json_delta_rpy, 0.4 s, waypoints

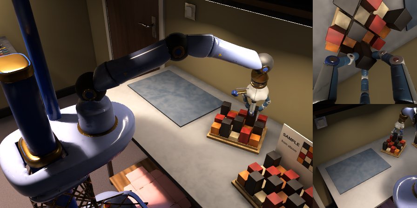R 640 -311 142, 21 10 -97, 88 42 24, 38, tips 0 -25 145, 25 13 146, -24 14 145. Base. Camera -239 -808 817, 49 67 -57, 80 -60 -2

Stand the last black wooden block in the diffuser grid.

{"arm": {"position": {"x": -0.5, "y": -0.2, "z": -31.6}, "rotation": {"roll": -0.1, "pitch": -0.1, "yaw": -1.3}, "grip": 0.17, "thumb": {"thumb_x": 0.0, "thumb_y": 5.0, "thumb_z": -2.0}, "index": {"index_x": -14.8, "index_y": -4.2, "index_z": -5.8}, "middle": {"middle_x": 14.0, "middle_y": -4.2, "middle_z": -5.0}}, "base": {"forward": 0.0, "left": 0.2, "turn_left": 0.0}}
